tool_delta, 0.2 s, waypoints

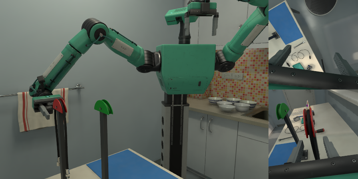R -299 206 724, 61 30 -74, -77 -1 -64, 50. L 289 -112 882, 0 100 0, 100 0 7, 110. Camera 499, 0 15 99, 100 0 0

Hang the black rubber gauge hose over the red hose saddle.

R500500500500500500500 L500500500500500500500
